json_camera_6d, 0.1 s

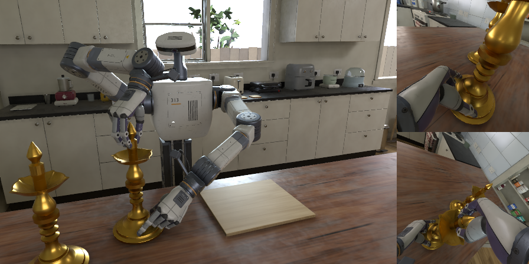R -178 25 744, 2 96 28, -52 25 -81, 19, tips 14 29 124, 23 64 125, 6 63 124, -10 43 56, -22 42 51. L -146 258 808, -71 62 32, 18 -28 94, 64, tips 18 6 125, 16 -100 126, 6 -45 64, -10 -43 57, -22 -41 52. Base. Camera 505, -2 -96 -29
{"right": {"position": [-0.178, 0.025, 0.744], "rotation": [0.853, 0.132, -0.505, -0.522, 0.253, -0.815], "gripper": 0.019, "thumb": [0.014, 0.029, 0.124], "index": [0.023, 0.064, 0.125], "middle": [0.006, 0.063, 0.124], "ring": [-0.010, 0.043, 0.056], "little": [-0.022, 0.042, 0.051]}, "left": {"position": [-0.146, 0.258, 0.808], "rotation": [-0.678, -0.730, -0.086, 0.180, -0.279, 0.943], "gripper": 0.064, "thumb": [0.018, 0.006, 0.125], "index": [0.016, -0.100, 0.126], "middle": [0.006, -0.045, 0.064], "ring": [-0.010, -0.043, 0.057], "little": [-0.022, -0.041, 0.052]}, "base": [0.000, 0.000, 0.000]}

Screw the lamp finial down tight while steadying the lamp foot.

{"right": {"position": [-0.177, 0.026, 0.743], "rotation": [0.675, 0.204, -0.708, -0.737, 0.200, -0.645], "gripper": 0.004, "thumb": [0.017, 0.043, 0.120], "index": [0.022, 0.056, 0.123], "middle": [0.006, 0.056, 0.122], "ring": [-0.010, 0.043, 0.056], "little": [-0.021, 0.041, 0.051]}, "left": {"position": [-0.148, 0.264, 0.810], "rotation": [-0.682, -0.726, -0.086, 0.184, -0.284, 0.941], "gripper": 0.049, "thumb": [0.015, -0.005, 0.127], "index": [0.015, -0.090, 0.128], "middle": [0.006, -0.045, 0.064], "ring": [-0.010, -0.043, 0.056], "little": [-0.021, -0.041, 0.053]}, "base": [0.000, 0.000, 0.000]}
